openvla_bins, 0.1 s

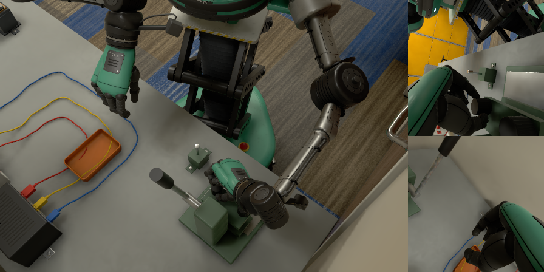R -156 -64 819, 4 49 87, -35 82 -45, 13, tips 15 27 124, 15 66 125, 6 43 75, -10 40 67, -21 39 60. L 33 119 911, -45 42 79, 12 90 -41, 15, tips 15 -25 124, 15 -66 126, 6 -43 74, -10 -40 66, -22 -39 60. Base. Camera 958, -4 -49 -87

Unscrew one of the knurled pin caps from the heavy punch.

128 128 128 128 128 128 34 128 128 128 128 128 128 128 128 128 128 128 128 128 128 128 128 128 129 128 110 95 0 130 113 122 130 142 122 128 128 125 128 128 127 128 128 126 128 128 128
